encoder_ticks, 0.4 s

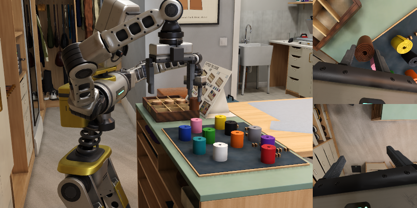R joints 162 50 -138 72 -57 116 -116, 378 -413 391, 0 0 -100, 81 59 0, 110. L joints 87 86 -73 95 -88 104 71, 368 490 146, 0 -1 -100, 88 -48 1, 48. Torso joints 423. Base. Camera 532 -1431 602, -18 95 -24, 98 19 -1
3893,2622,477,2864,1405,3368,734,110,3042,3028,1220,3134,1045,3236,2853,48,423,0,0,2048

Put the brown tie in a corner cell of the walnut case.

3893,2622,477,2864,1405,3368,734,110,3023,3087,1238,2983,1009,3237,2683,46,423,0,0,2048
